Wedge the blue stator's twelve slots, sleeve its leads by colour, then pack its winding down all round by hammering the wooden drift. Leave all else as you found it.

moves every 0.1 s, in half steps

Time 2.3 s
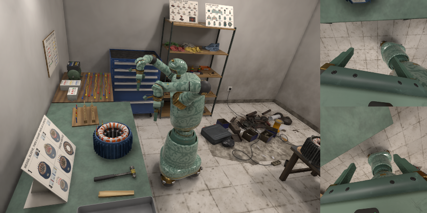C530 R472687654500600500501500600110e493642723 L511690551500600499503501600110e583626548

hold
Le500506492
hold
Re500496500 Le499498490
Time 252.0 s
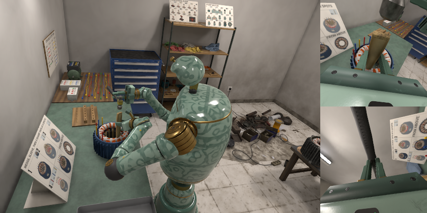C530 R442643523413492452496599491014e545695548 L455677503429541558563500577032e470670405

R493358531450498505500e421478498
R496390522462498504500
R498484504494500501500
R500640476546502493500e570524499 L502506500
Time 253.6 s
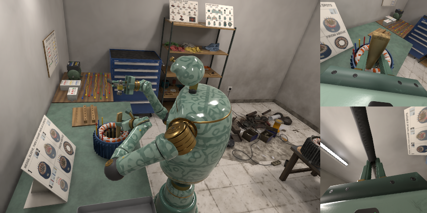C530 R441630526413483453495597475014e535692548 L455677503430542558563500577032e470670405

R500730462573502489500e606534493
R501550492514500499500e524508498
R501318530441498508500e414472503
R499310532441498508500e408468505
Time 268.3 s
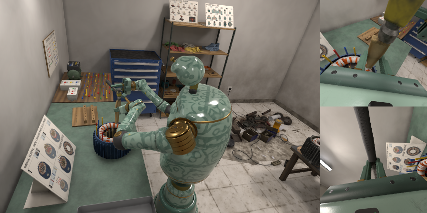C530 R432653561412499452499600500016e539686564 L445678542433549555564501577033e471659440

R497322528441500508500e451458529 L498502498
R472344521455500509500e436456521 L488492497498500496500
R445492489496498502500 L471480493495500494500
R431568475520500500500 L442482486
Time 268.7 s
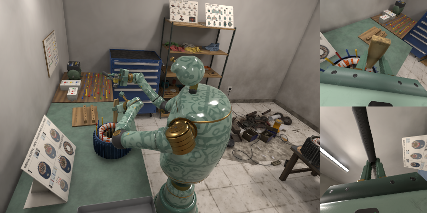C530 R424634563413486452495598482014e528680566 L440675541434552555564500577032e470658440

R439572474520500498500 L420492482e476472476
R460550482514500497500 L436504484e482480480
R479526490506500497500 L467510489
R494506497502500498500 L489512495
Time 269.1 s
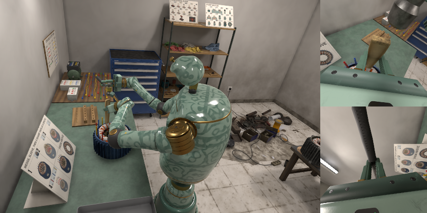C530 R416644560413492451496600492014e524680562 L428677538434552555564500577032e466654436

R500500498 L498512498
L502508500
hold
hold
hold
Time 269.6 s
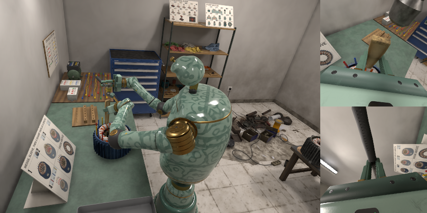C530 R416644559413493451496600492014e523680562 L428678538434551555564500577032e466655436

R499420506472500503500
R495356513450500507500
R497386508462500506500
R500484498494502501500e493500493
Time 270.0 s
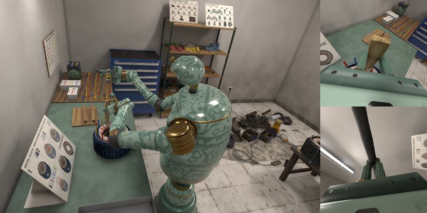C530 R415624561413479455493595470014e519675564 L428678538434551555564500577032e466655436

R500644476545502491500e532540479
R498734460575500486500e551558471
R501552490514498497500e511514493
R501316530439498508500e458456522
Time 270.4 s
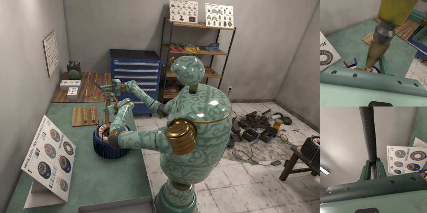C530 R415649557413495452498600494015e524682560 L429678538434551555564501577032e466655436

R501306534441500510500e456450523
R505444510480500502500
R500634476542500494500
R498732460573500489500e552556473
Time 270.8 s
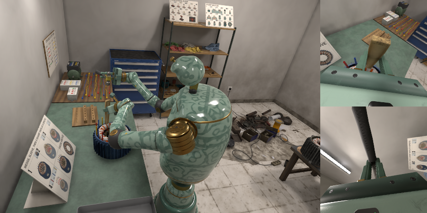C530 R415637559413488453496599484014e521678562 L429678538434551555564500577032e466655436

R501552492514500497500e511516489
R503314530439500508500e458456518
R501304534443500512500e454450523
R503444508482498504500
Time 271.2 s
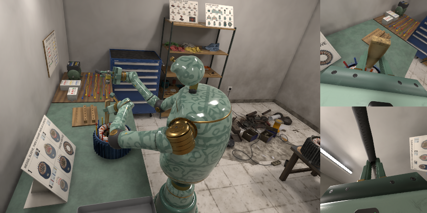C530 R415625561413480455493596471014e518675562 L428678538434552555564500577032e466654436

R500636476541500492500
R498732460573500487500e554556473
R501550492514500499500e511514489
R501314530439500508500e456456521
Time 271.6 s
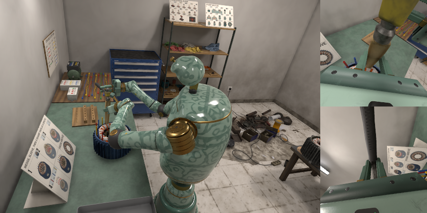C530 R415649557412494452497600495015e524682559 L429678538434552555564500577032e466655436

R501306534441498508500e454450525
R505444508482498502500
R500634478541500492500 L500504500
R498732462575500486500e554554475
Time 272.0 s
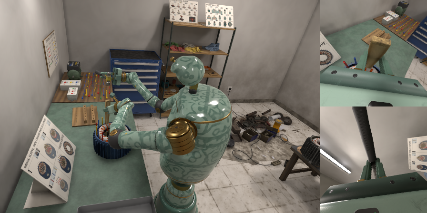C530 R415637559413488453495599484014e521678562 L429678538434552555564500577032e466655436

R499550492514500497500e511514491
R501314528439500508500e458456520
R501306532439500510500e456452523
R505442510480498502500e487484507
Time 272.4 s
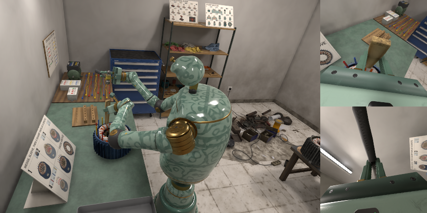C530 R415626561413480455493596471014e518676562 L429678538434552555564500577032e466655436

R500636478541500492500e533534485
R498732460573500487500e552556473
R499552490514500497500e511514493
R498320524441498508500e456456519 L498502498
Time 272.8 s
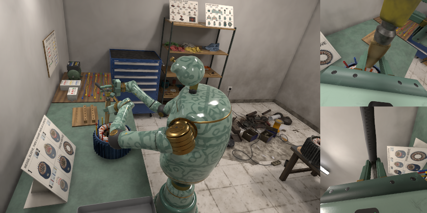C530 R415653556412498452497600500017e524682559 L429678538434552554564500577033e466655436

R486344501452498507500 L493492489500500496500
R473492452498498500500 L485482473498500496500
R467570431522500498500 L471482451
R469570435522500498500 L461492434e476492438
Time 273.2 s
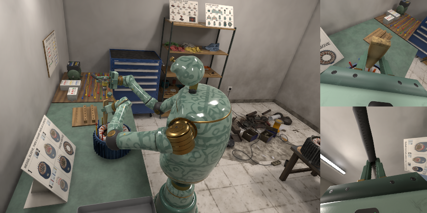C530 R410636551413486453494598483014e517679557 L425676533435554554564500577033e464654431

R481550454516500498500 L468504445
R491526475508500497500 L483512468
R499508494502500498500 L497514488
L502512498
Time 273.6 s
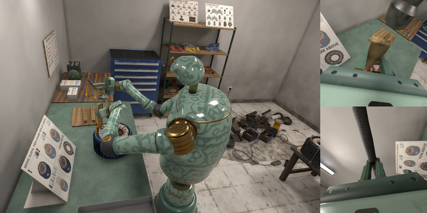C530 R407644545413492452495600492014e517680553 L420678525435554554564500577033e462654423

L502506500
hold
L500506500498500498500
R500498500
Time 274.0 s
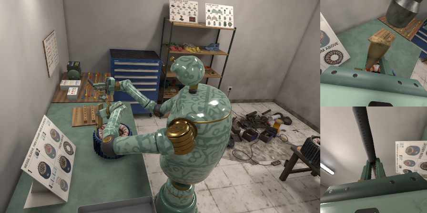C530 R407644545413492452495600492014e517680553 L420678525435553554564499577033e462654423

hold
hold
R499420508474500503500
R500354516452498505500e462464506
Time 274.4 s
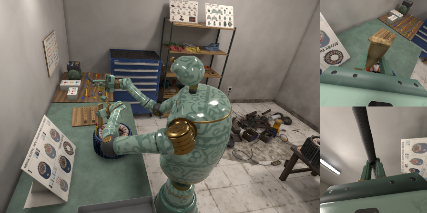C530 R406638545413488453494599485014e516679554 L420678525435553554564500577033e462654423

R503384512464498502500e468470503
R502484500494500499500
R498644476546502493500
R498736460575500488500e557554482
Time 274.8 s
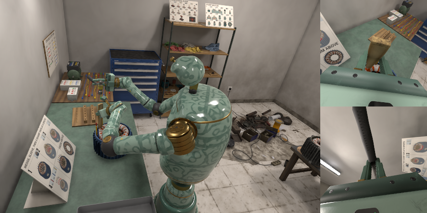C530 R406645543413494452497600493014e515678554 L420678525435553554564500577033e462654423

R501554490514500497500e513514493
R501316528438498506500e455456511
R501308534439498508500
R503444510480498502500
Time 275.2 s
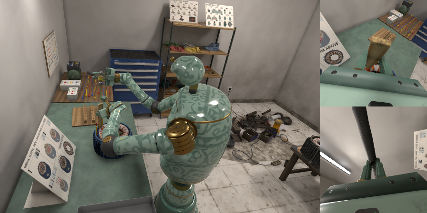C530 R406625546413481454494596472014e512675554 L420678525435554554564499577033e462654423

R500638478541502492500
R498732460575502486500e555556482
R501552490516500496500e511514493
R501316530439498508500e455456511
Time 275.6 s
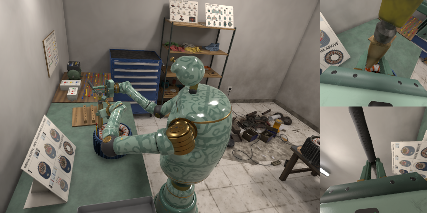C530 R406642543413492452497599489014e518681552 L420678525435554554564500577033e462654423

R504306536441498512500e453450515 L500504500
R505442510480498504500e486486503
R500636476541502492500e533536491
R498732460575502486500e555554482
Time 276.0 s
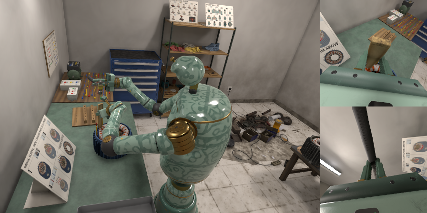C530 R406645543412494452497600493014e515678554 L420678525435554554564500577033e462654423

R499552490516500496500e512514495
R501316530439498508500e455456513
R503306534437498510500e453452515
R505442510480498502500e486484505
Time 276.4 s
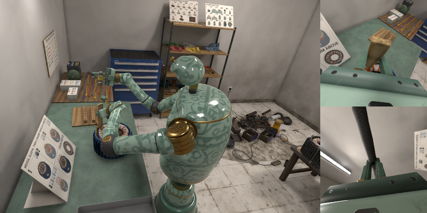C530 R407625547413480454494595471014e512675554 L420678525435554554564499577033e462654423

R500638476543500492500e533536493
R498732460575500486500e555554482
R499554490516500496500e514514495
R503316530439498508500e457456512
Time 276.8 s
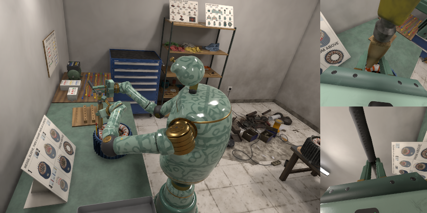C530 R406648542413495452497600496015e517681552 L420678524435554554564500577033e462654423

R503308534439498508500e453450517
R505442510482498502500e486484505
R498638476543500492500e533534493
R498734460575500486500e555554484
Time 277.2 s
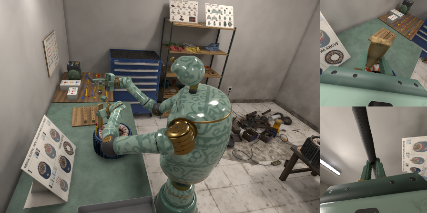C530 R406645543413494452497600493014e515678553 L420678524435554554564500577033e462654423

R501554490514500497500e514514495
R504322524440498508500e459460510 L502502498
R510346499452498507500e468472503 L503490490498498496500
R517490448498498500500e508516479 L508480475497498494500
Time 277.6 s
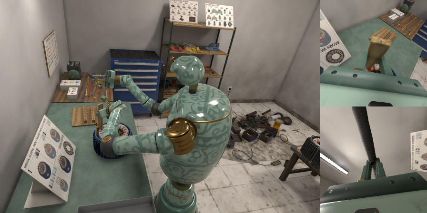C530 R407630542413483454494597476014e513677553 L421677523436555553563499577033e462654422

R516570424522500498500 L515480448
R515570428522500498500 L519494426
R511548451514500497500 L516506438
R507526473506500497500 L511512467
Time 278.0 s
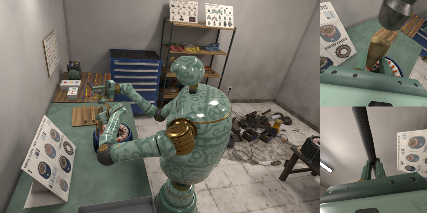C530 R410643529413491452495599491014e519685546 L424676510436556553564499577033e461655411

R505510491 L505514489
L502512498
L502508498
L502504498
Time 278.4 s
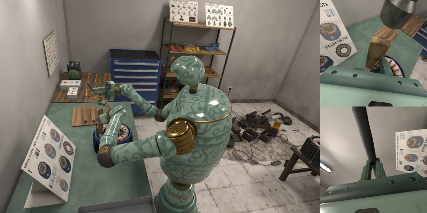C530 R410644529413492452495600491014e520685546 L424678510436555553563499577033e461656409

hold
L500504500498500498500
hold
hold
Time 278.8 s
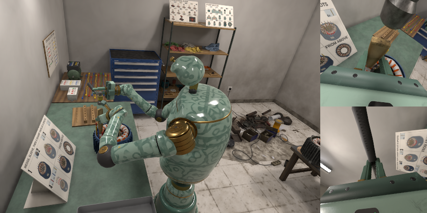C530 R410644529413492452495600491014e520685546 L424678510436556553563499577033e461656409

R501420514474498503500
R503354528454498505500e454464505
R504386522464498502500e462470502
R502484504494500499500e496498498
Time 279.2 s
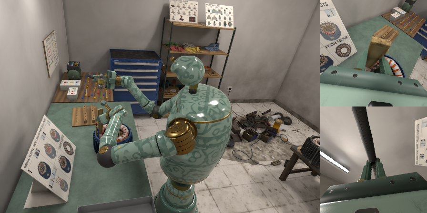C530 R411624533413480454494595470014e513680547 L424678510436556553563499577033e461656409

R499644474545502491500e544536498
R498736458575500486500e568552495
R501554490516498498500e516514498
R503316530439498508500e446460503
